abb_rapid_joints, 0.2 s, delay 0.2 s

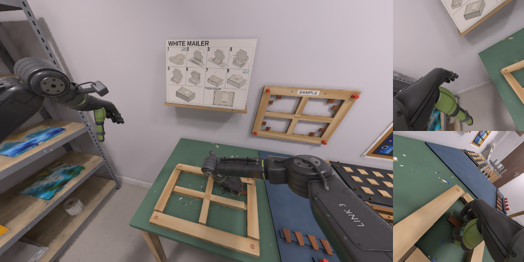R joints 82 14 -109 78 69 -103 156, 498 -144 -1, 1 -3 -100, 5 -100 3, 8, tips 18 30 107, 18 63 108, 6 43 68, -10 40 60, -21 39 55. L joints 94 64 -61 102 76 -91 35, 502 331 337, 1 0 -100, -100 0 -1, 96, tips 15 12 123, 21 -106 124, 4 -106 125, -13 -107 122, -28 -104 102. Torso joints 399. Base. Camera 112 6 588, 84 4 -54, 5 -100 0
T_ROB_R: MoveAbsJ [81.6,13.8,-109.3,78.4,68.9,-102.8,155.7], vmax, fine, tool0;
T_ROB_R: g_MoveTo 8.3;
T_ROB_R: Set_thumb [17.6,29.7,106.8];
T_ROB_R: Set_index [18.2,62.7,108.2];
T_ROB_R: Set_middle [6.2,43.5,67.8];
T_ROB_R: Set_ring [-9.6,39.8,60.3];
T_ROB_R: Set_little [-20.7,39.3,54.7];
T_ROB_L: MoveAbsJ [94.0,63.7,-60.9,102.4,75.8,-91.3,34.6], vmax, fine, tool0;
T_ROB_L: g_MoveTo 96.0;
T_ROB_L: Set_thumb [15.0,12.0,123.1];
T_ROB_L: Set_index [21.1,-105.7,124.2];
T_ROB_L: Set_middle [4.0,-106.2,125.3];
T_ROB_L: Set_ring [-12.5,-106.9,121.5];
T_ROB_L: Set_little [-28.1,-104.4,102.2];
Set_torso [398.6];
Set_base [0.0,0.0,0.0];

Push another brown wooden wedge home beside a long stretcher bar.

T_ROB_R: MoveAbsJ [82.1,14.0,-109.0,79.0,69.2,-103.3,155.7], vmax, fine, tool0;
T_ROB_R: g_MoveTo 0.0;
T_ROB_R: Set_thumb [17.7,37.3,103.4];
T_ROB_R: Set_index [18.9,54.7,104.7];
T_ROB_R: Set_middle [6.2,43.5,63.4];
T_ROB_R: Set_ring [-9.7,40.8,57.3];
T_ROB_R: Set_little [-21.1,40.3,51.7];
Set_base [0.0,-0.2,0.0];
